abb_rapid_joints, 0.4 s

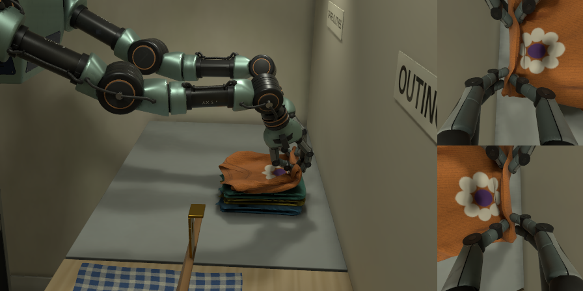R joints 56 -10 37 14 -68 1, 751 -54 123, 37 36 -86, 92 -1 39, 3, tips 0 -10 146, 12 7 148, -12 13 146. L joints 56 -9 36 14 -68 0, 752 55 123, 36 -36 -86, -92 0 -39, 2, tips 0 7 145, 12 -10 148, -12 -16 146. Torso joints 745. Base. Camera 611 -1377 628, -4 94 -33, 100 4 2
T_ROB_R: MoveAbsJ [55.8,-9.7,36.5,13.7,-68.1,0.7], vmax, fine, tool0;
T_ROB_R: g_MoveTo 3.0;
T_ROB_R: Set_thumb [0.0,-10.2,145.9];
T_ROB_R: Set_index [11.5,7.0,147.9];
T_ROB_R: Set_middle [-11.5,12.8,145.7];
T_ROB_L: MoveAbsJ [56.2,-9.5,35.7,14.3,-67.9,-0.4], vmax, fine, tool0;
T_ROB_L: g_MoveTo 2.5;
T_ROB_L: Set_thumb [0.0,7.0,145.4];
T_ROB_L: Set_index [11.5,-9.6,148.2];
T_ROB_L: Set_middle [-11.5,-15.7,146.1];
Set_torso [745.5];
Set_base [0.0,0.0,0.0];

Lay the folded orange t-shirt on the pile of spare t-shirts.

T_ROB_R: MoveAbsJ [55.3,-9.7,37.5,13.6,-68.6,0.7], vmax, fine, tool0;
T_ROB_R: g_MoveTo 0.0;
T_ROB_R: Set_thumb [0.0,-0.1,141.6];
T_ROB_R: Set_index [11.5,-2.7,144.1];
T_ROB_R: Set_middle [-11.5,8.4,144.7];
T_ROB_L: MoveAbsJ [55.6,-9.5,36.8,14.1,-68.4,-0.3], vmax, fine, tool0;
T_ROB_L: g_MoveTo 0.0;
T_ROB_L: Set_thumb [0.0,-2.5,141.2];
T_ROB_L: Set_index [11.5,1.0,143.1];
T_ROB_L: Set_middle [-11.5,-10.6,144.3];
Set_base [-0.1,0.0,0.0];
